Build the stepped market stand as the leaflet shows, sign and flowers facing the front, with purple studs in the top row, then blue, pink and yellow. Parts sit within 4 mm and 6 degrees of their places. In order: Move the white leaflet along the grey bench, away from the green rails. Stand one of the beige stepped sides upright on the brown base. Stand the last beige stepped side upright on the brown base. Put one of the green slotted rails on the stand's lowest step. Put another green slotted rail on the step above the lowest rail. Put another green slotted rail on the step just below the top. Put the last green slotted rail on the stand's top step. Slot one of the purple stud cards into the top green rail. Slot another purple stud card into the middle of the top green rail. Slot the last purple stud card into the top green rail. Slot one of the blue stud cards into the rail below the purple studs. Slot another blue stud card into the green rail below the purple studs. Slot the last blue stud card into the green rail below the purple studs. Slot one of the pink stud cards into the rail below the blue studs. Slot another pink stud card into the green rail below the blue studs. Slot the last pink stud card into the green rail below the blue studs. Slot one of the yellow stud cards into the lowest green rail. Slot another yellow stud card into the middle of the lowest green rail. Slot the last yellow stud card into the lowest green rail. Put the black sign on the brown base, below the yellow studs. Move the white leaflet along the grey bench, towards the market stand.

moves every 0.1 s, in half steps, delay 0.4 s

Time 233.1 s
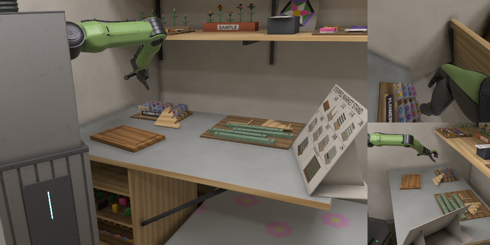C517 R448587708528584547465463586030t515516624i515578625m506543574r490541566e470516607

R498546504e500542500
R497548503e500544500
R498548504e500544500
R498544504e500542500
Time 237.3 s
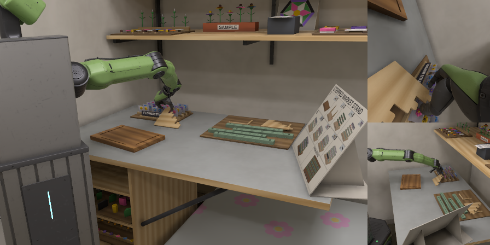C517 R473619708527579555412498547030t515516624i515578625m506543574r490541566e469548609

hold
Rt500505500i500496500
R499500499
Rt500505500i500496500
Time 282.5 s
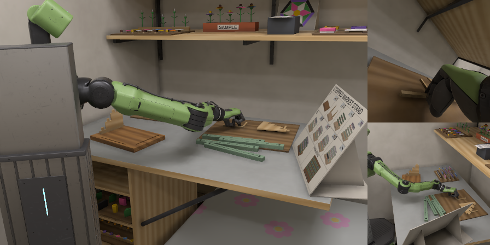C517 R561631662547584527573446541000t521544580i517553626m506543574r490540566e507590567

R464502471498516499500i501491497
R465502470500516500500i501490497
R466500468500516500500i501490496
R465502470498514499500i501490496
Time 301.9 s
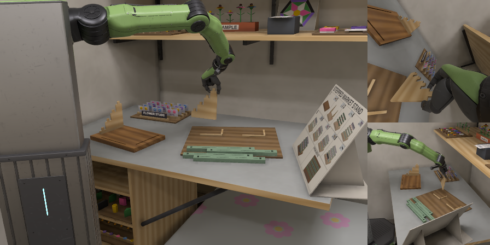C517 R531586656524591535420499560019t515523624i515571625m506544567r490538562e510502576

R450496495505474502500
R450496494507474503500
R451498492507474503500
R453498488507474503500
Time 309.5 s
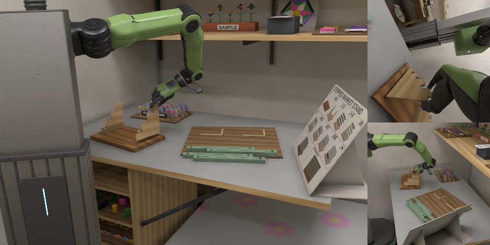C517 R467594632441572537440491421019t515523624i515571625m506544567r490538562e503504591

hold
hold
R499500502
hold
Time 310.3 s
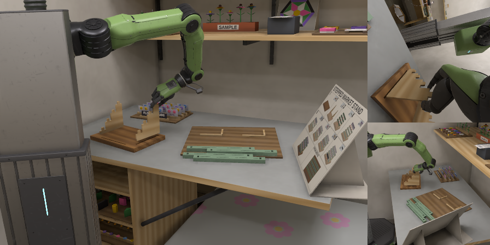C517 R467594632441572537440491421019t515523624i515571625m506544567r490538562e503504591

hold
R497502501498500499500
hold
R499500502501500498500
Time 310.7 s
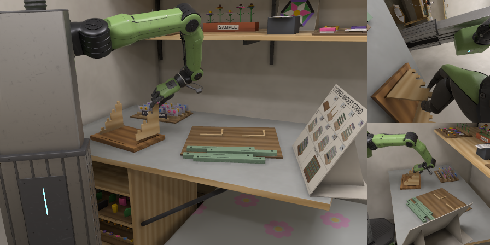C517 R467594632441572537439491421019t515523624i515571625m506544567r490538562e502504592

R500500500501500498500
R498500499
hold
hold
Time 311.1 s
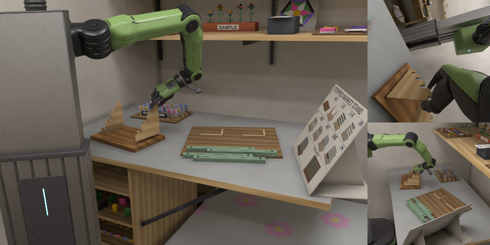C517 R467595632442573536439491421019t515523624i515571625m506544567r490538562e502504592

hold
hold
hold
hold
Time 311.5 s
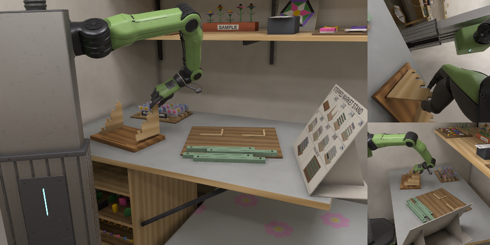C517 R467595632442573536439491421019t515523624i515571625m506544567r490538562e502503592

hold
hold
hold
hold
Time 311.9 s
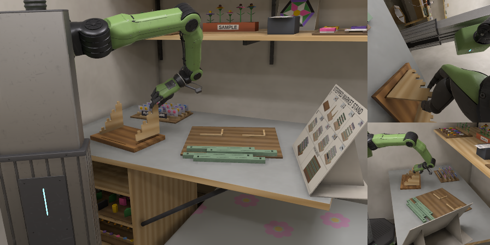C517 R467595632442573536439491421019t515523624i515571625m506544567r490538562e502503592

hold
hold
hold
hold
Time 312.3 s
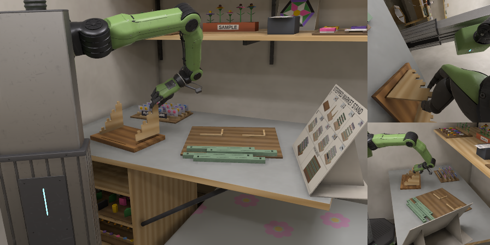C517 R467595632442573536439491421019t515523624i515571625m506544567r490538562e502503592

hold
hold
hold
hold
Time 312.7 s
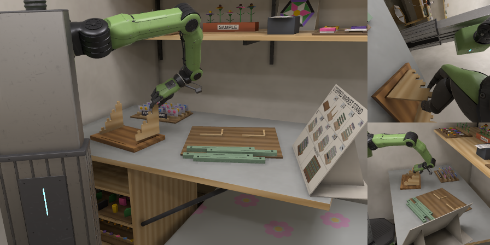C517 R467595632442573536439491421019t515523624i515571625m506544567r490538562e502503592

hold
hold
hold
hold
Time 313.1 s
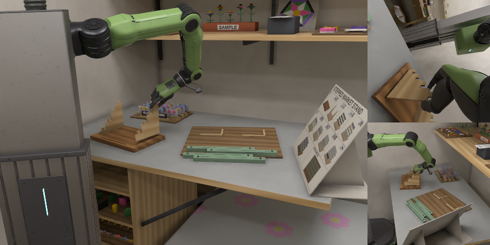C517 R467595632442573536439491421019t515523624i515571625m506544567r490538562e502503592

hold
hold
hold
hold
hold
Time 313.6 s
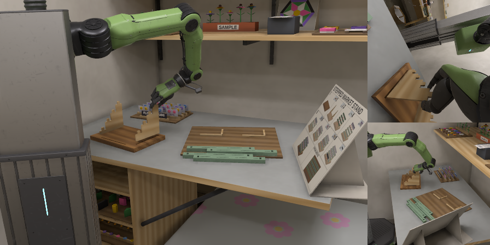C517 R467595632442573536439491421019t515523624i515571625m506544567r490538562e502503592

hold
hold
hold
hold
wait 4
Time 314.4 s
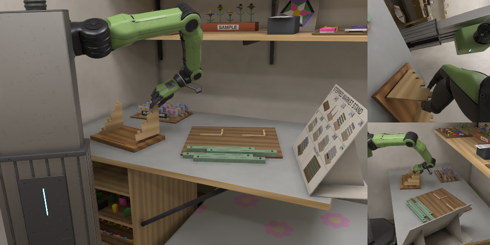C517 R467595632442573536439491421019t515523624i515571625m506544567r490538562e502503592

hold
R498500499
hold
R497500501
R497500501498500499500
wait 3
R500506500e500508500
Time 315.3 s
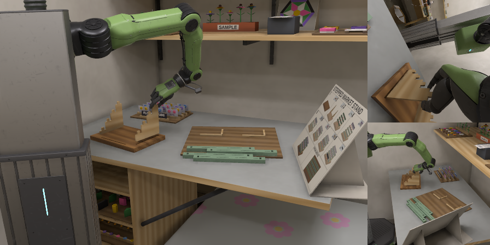C517 R466595632443573536439491421019t515523624i515571625m506544567r490538562e502503592

R500516500e500518500
R500518500e500520500
R499510502
hold
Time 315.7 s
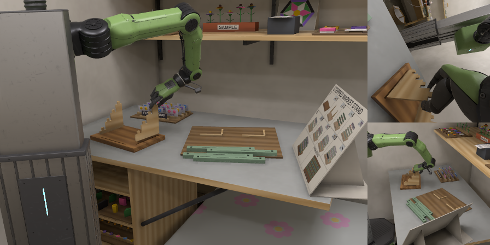C517 R466595632443574536439491421019t515523624i515571625m506544567r490538562e502503593

R498500499
hold
hold
R500500500
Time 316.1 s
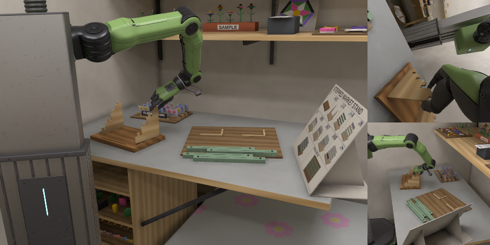C517 R466598632443574536439491421019t515523624i515571625m506544567r490538562e502506593

R500494500
R500490500e500490500
R500490500e500488500
hold
hold
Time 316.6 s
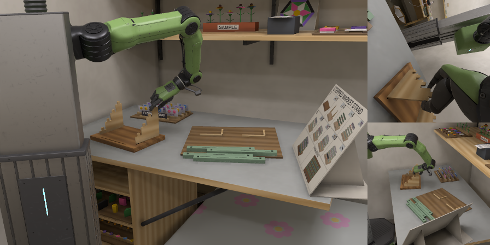C517 R466598632443574536439491421019t515523624i515571625m506544567r490538562e502506593

hold
hold
R498498499
hold
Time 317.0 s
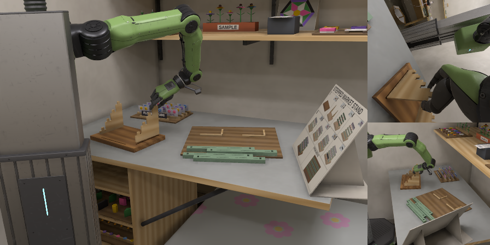C517 R466596632443574536439491421019t515523624i515571625m506544567r490538562e502505593

R497498501
hold
hold
hold
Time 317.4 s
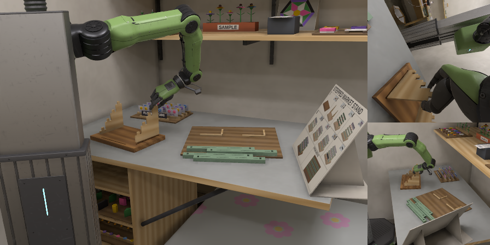C517 R466596632442574536439491421019t515523624i515571625m506544567r490538562e502505593

hold
hold
hold
hold
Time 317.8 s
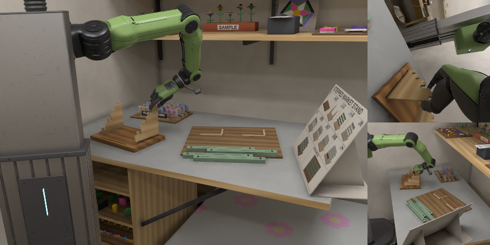C517 R466596632443574536439491421019t515523624i515571625m506544567r490538562e502505593

hold
hold
hold
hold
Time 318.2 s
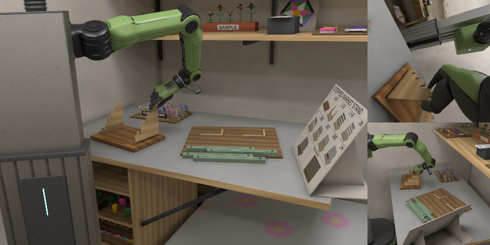C517 R466596632443574536439491421019t515523624i515571625m506544567r490538562e502505593

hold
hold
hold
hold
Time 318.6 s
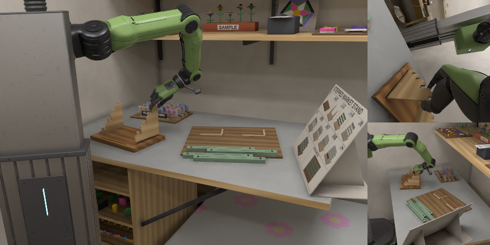C517 R466596632443574536439491421019t515523624i515571625m506544567r490538562e502505593

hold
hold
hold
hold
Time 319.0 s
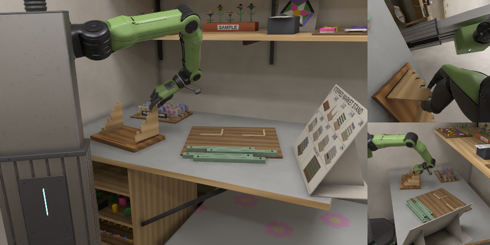C517 R466596632443574536439491421019t515523624i515571625m506544567r490538562e502505593

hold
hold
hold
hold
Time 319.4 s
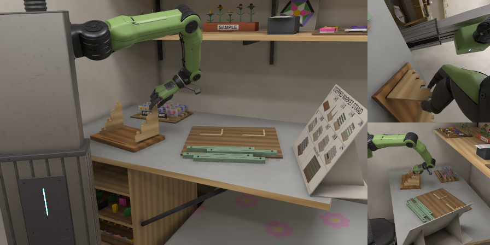C517 R466596632443574536439491421019t515523624i515571625m506544567r490538562e502505593

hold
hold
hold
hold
